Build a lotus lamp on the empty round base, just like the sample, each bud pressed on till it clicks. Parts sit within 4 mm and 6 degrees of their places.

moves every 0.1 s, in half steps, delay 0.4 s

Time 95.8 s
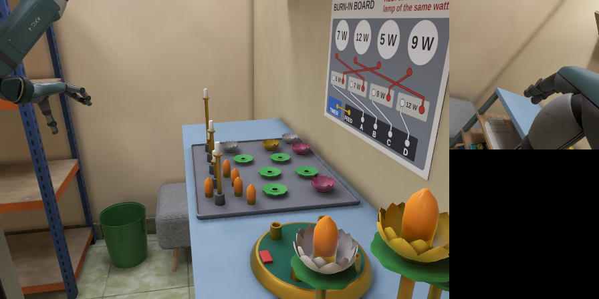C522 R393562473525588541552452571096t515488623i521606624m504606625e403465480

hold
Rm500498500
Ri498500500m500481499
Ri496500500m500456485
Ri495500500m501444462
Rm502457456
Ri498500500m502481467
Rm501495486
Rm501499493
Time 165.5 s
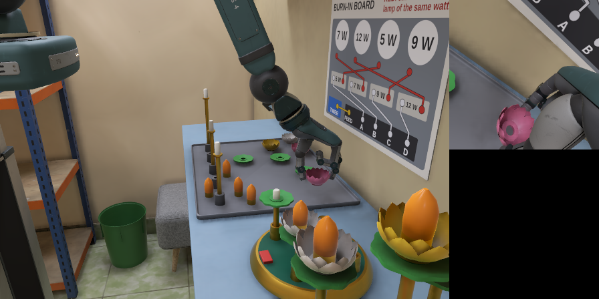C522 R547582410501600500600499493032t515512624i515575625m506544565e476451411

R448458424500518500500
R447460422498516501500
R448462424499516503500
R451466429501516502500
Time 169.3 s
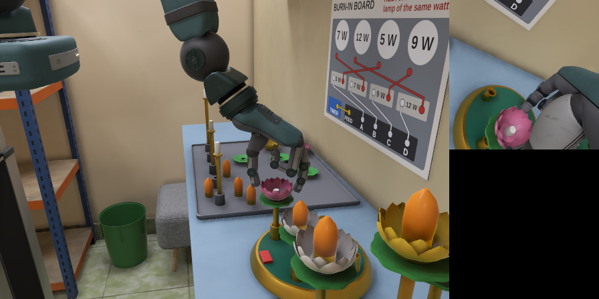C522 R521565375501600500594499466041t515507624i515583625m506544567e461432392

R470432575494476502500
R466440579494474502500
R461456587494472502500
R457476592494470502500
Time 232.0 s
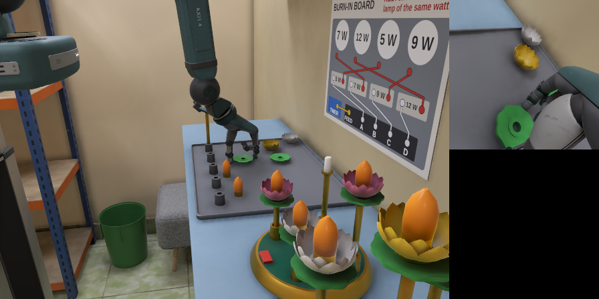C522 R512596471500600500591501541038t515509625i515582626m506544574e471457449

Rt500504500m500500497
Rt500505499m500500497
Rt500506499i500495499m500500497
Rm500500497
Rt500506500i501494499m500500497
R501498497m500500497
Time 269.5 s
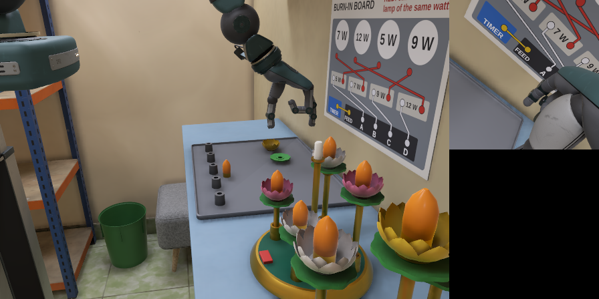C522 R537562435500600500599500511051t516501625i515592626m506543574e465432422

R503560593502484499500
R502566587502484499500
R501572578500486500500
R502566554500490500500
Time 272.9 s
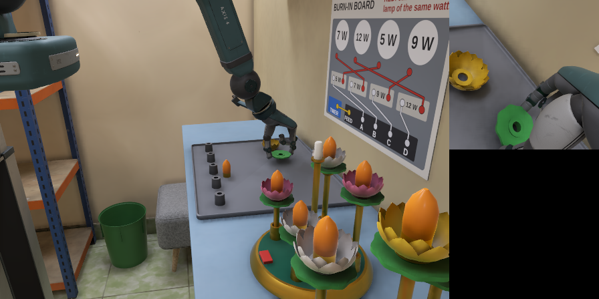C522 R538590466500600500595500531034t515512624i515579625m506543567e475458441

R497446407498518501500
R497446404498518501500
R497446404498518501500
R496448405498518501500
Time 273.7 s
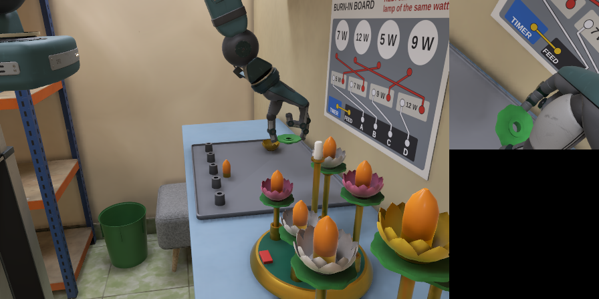C522 R537565428500600500600500505034t515512624i515579625m506543567e467435420

R495452401498518501500
R497454400500520500500
R497456400500520500500
R497456400498518501500
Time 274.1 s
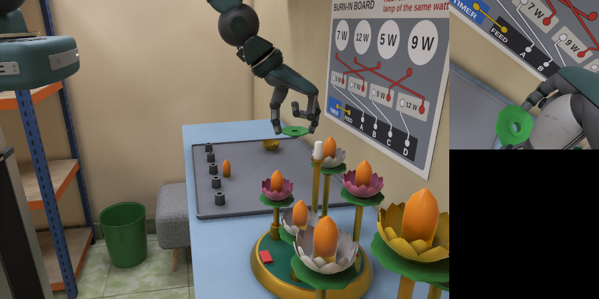C522 R536555410501600500600499492034t515512624i515579625m506543567e461427410

R496460398498518501500
R495464396500520500500t501506500i500495500m500501499
R495472401500518500500
R496492421500514500500
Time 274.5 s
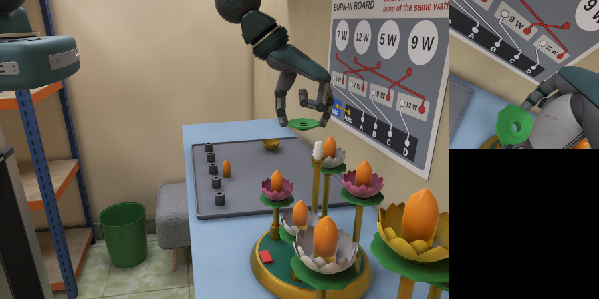C522 R535545389500600500598500478034t515512624i515579625m506543567e454422402

R496510446500510500500
R496514469
R498510487
R498506497
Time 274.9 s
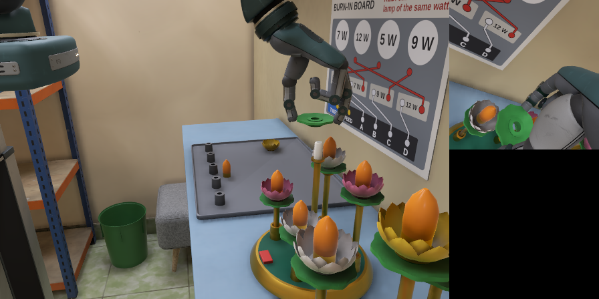C522 R535539367500600500593500464035t516512625i515580625m506544566e451421395

hold
R500500500
R500500500500500500500
hold
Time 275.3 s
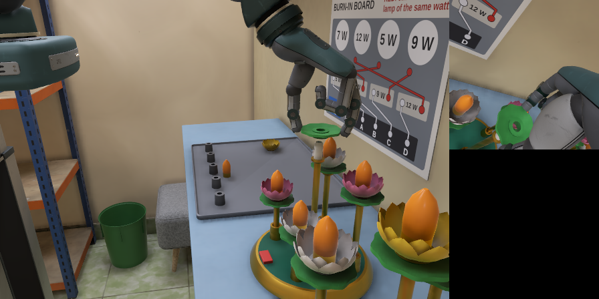C522 R535541363500600500592500461035t516512625i515580625m506544566e452423393

R498504501
R498508501
R500510500
R500512500
R500512500
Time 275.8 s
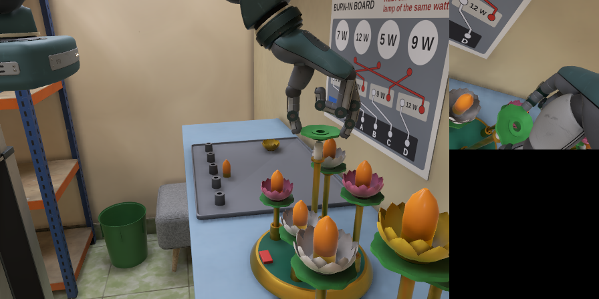C522 R534542363500600500592500462035t516512625i515580625m506544566e452423393

R500510500
R500508500
R500510500
R500510500
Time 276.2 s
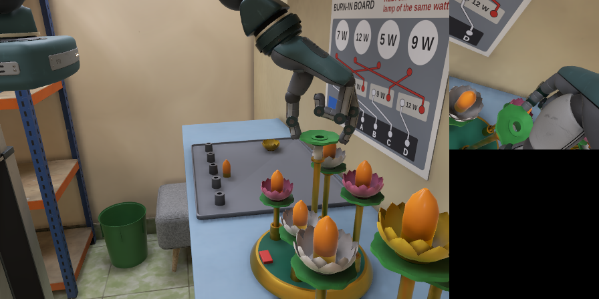C522 R534544363500600500592500462035t516512625i515580625m506544566e454424392

R500510500
R500512500
R500512500
R500510500
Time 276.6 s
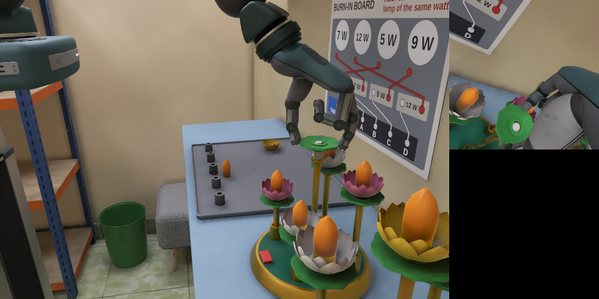C522 R534547363500600500592500462035t516512625i515580625m506544566e455425392

R500508500
R500506500
hold
hold
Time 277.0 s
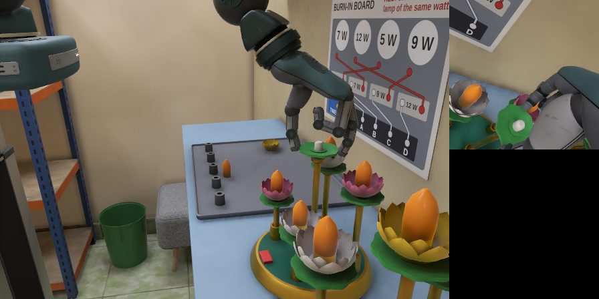C522 R534549363500600500592500462035t516512625i515580625m506544566e456427391

R500498500t499504500i500495500
Rt500501500i500498500
R500498500t500499500i500501500
R501494502t500497500i500504500
R508484509500498500500t500495500i500505500
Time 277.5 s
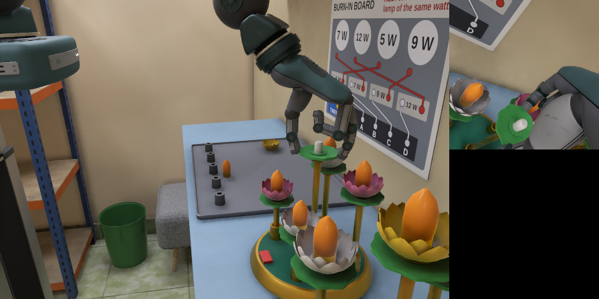C522 R534549363500600500592500462035t516512625i515580625m506544566e456427391

R516476521500494500500t500491500i500510500m500499504
R519480552500488500500t500494500i500507500m500500505
R520492585500484500500m500500506
R516506602500480500500m500500505
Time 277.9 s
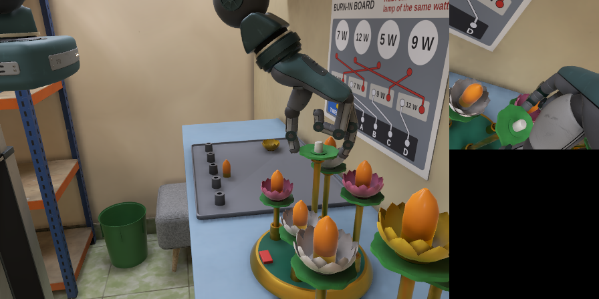C522 R535548363500600500592500462038t516510625i515582626m506544566e456426392

R510516608500480500500
R504522609500480500500
R501524609500480500500
R501528609500480500500
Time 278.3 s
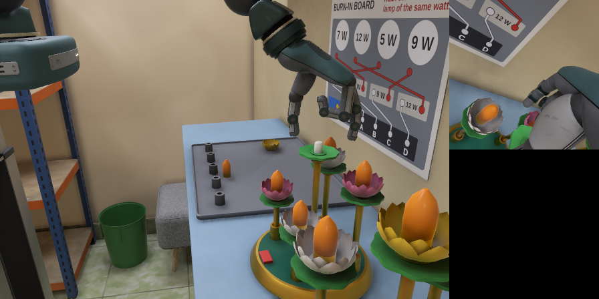C522 R539546379500600500596500473048t516503625i515590626m506544572e457425399

R503528610502480499500
R500530610502480499500
R497532609500480500500
R496534608500478500500
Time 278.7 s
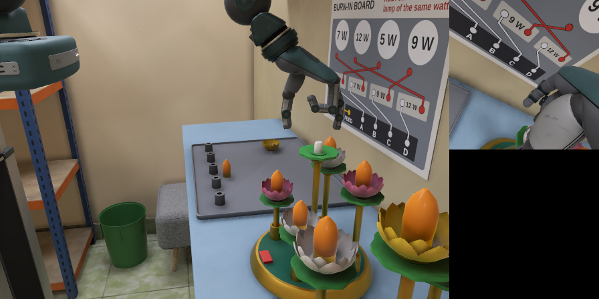C522 R539551402500600499599500489048t516503625i515590626m506544574e460426408

R496534608500478500500
R496534608500480500500
R496536608502480499500
R493536607502480499500
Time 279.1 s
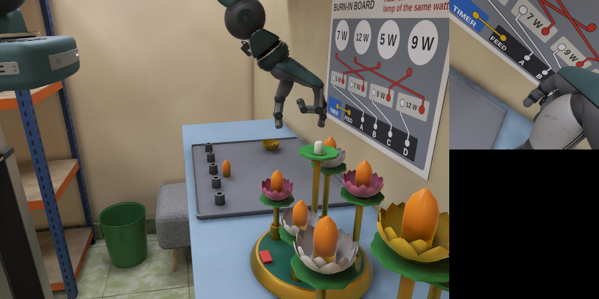C522 R539558425500600499600500505048t516503625i515590626m506544574e464430418

R492536605500480500500
R494538604501480502500
R494540604500482500500
R491542604502482499500
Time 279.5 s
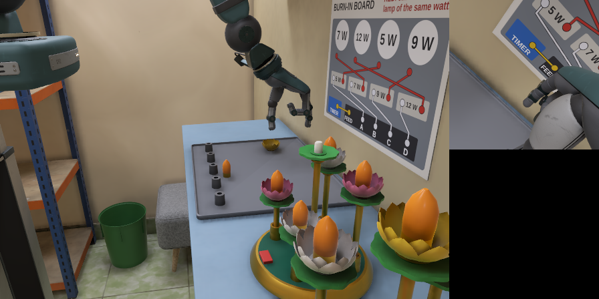C522 R538565445500600500598500518048t516503625i515590626m506544574e467437430

R491542604502482499500
R492544601502482499500
R490546595500484500500
R492542576500488500500
